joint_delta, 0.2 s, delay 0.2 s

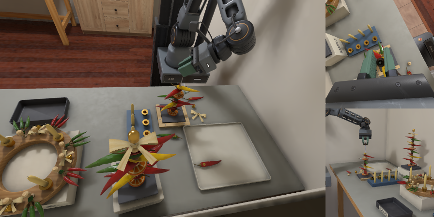R joints -5 10 102 -42 87 -61, 443 -94 1077, -17 -68 -71, -97 25 0, 19. Torso joints 440. Base. Camera 854 -262 1392, -59 18 -78, 13 98 13

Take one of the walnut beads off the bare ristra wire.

R490423528502546478496 B500500500
